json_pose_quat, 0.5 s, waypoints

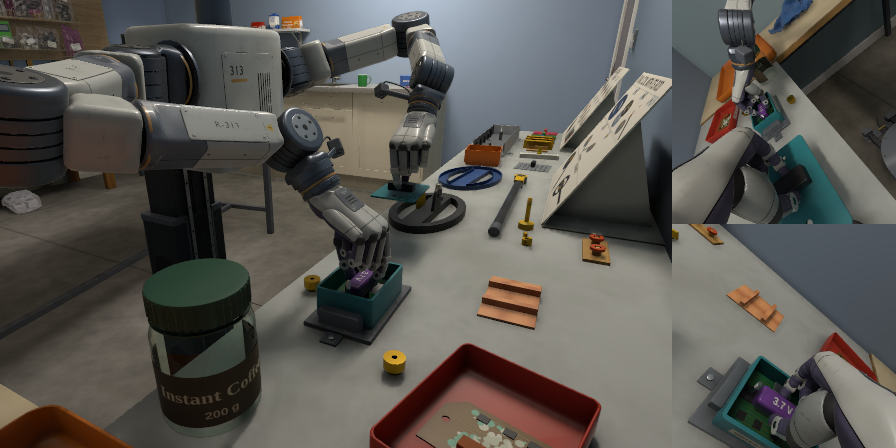R 469 -199 53, 0 0 -100, 100 0 0, 10, tips 15 31 124, 15 66 125, 6 45 63, -10 43 56, -22 42 51. L 429 79 123, 0 0 -100, 0 100 0, 9, tips 16 -30 124, 16 -63 125, 7 -45 62, -11 -43 56, -22 -41 51. Camera 708 -724 354, -44 82 -35, 88 47 -1
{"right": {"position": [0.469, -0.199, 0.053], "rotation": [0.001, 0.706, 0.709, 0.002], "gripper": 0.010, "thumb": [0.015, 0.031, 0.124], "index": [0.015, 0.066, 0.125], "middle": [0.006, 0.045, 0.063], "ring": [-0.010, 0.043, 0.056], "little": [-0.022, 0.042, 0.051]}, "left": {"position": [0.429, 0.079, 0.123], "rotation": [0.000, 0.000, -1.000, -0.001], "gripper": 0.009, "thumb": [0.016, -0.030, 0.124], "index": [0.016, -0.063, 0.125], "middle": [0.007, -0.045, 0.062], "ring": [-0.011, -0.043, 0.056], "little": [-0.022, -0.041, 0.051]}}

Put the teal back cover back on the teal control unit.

{"right": {"gripper": 0.014, "thumb": [0.015, 0.027, 0.124], "index": [0.015, 0.070, 0.125], "ring": [-0.011, 0.043, 0.056]}, "left": {"gripper": 0.000, "thumb": [0.017, -0.041, 0.121], "index": [0.017, -0.052, 0.122], "ring": [-0.010, -0.043, 0.056]}}
